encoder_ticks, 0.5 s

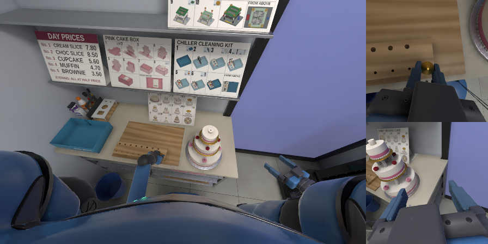R joints 78 -1 107 70 -111 -80, 332 -464 292, 81 42 -41, 46 -89 0, 94. L joints 2 -22 107 13 -58 -27, 400 186 84, 47 -17 -87, -35 -94 0, 26. Torso joints 845. Base. Camera 103 5 940, 58 4 -82, 7 -100 0
2941,2042,3269,2847,790,1133,94,2074,1803,3269,2195,1384,1743,26,845,0,0,2048

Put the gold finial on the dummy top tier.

2940,2042,3269,2847,790,1133,94,1933,1833,3440,2126,1202,1887,0,845,0,0,2048
